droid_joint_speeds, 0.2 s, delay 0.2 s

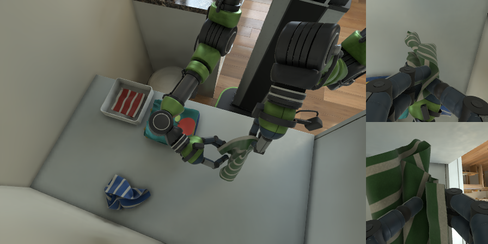R joints 8 16 72 72 -80 160, 534 -76 186, -38 81 -46, -89 -45 -6, 9, tips 0 -13 146, 12 12 147, -12 12 147. L joints -38 18 118 -34 -94 -151, 525 -24 363, 20 2 -98, 97 12 20, 0, tips 0 4 145, 12 -4 146, -12 -4 148. Torso joints 767. Base. Camera 709 -109 831, -32 -20 -93, -43 90 -5

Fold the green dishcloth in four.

[0.01, -0.01, 0.02, 0.00, -0.01, 0.00, 1.00, 0.000, 0.018, 0.000, 0.000, -0.015, 0.000, 0.000, -0.015, 0.000, 0.00, 0.00, 0.00, 0.00, 0.00, 0.00, 1.00, 0.000, 0.000, 0.000, 0.000, 0.000, 0.000, 0.000, 0.000, 0.000, 0.000, 0.000, 0.000, 0.00]
